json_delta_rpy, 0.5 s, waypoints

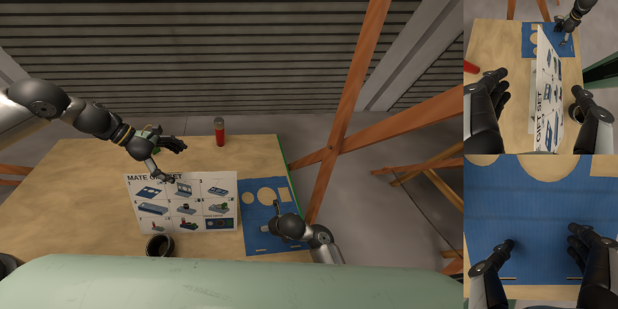R 305 -176 23, 23 1 -97, 22 -97 4, 89, tips 0 -55 145, 23 52 147, 0 52 147, -23 54 146. L 412 201 341, 2 -61 -79, -100 -2 -1, 106, tips 0 62 145, 23 -61 146, 0 -61 147, -23 -61 147. Base. Head 2 52. Camera 127 4 760, 61 2 -79, 3 -100 0

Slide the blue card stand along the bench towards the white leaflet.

{"right": {"position": {"x": -7.2, "y": -1.2, "z": -10.3}, "rotation": {"roll": -1.5, "pitch": 1.0, "yaw": 0.9}, "thumb": {"thumb_x": 0.0, "thumb_y": -0.5, "thumb_z": 0.0}, "index": {"index_x": 0.0, "index_y": 0.4, "index_z": -0.1}, "middle": {"middle_x": 0.0, "middle_y": 0.4, "middle_z": -0.1}, "ring": {"ring_x": 0.0, "ring_y": -5.6, "ring_z": 1.9}}, "left": {"position": {"x": 0.4, "y": 0.0, "z": 0.4}, "rotation": {"roll": 0.3, "pitch": 0.3, "yaw": 0.0}, "thumb": {"thumb_x": 0.0, "thumb_y": 1.0, "thumb_z": 0.5}, "index": {"index_x": 0.0, "index_y": 0.7, "index_z": -0.7}, "middle": {"middle_x": 0.0, "middle_y": -0.3, "middle_z": 0.1}, "ring": {"ring_x": 0.0, "ring_y": -0.5, "ring_z": -0.1}}, "base": {"forward": 0.1, "left": 0.0, "turn_left": 0.0}}
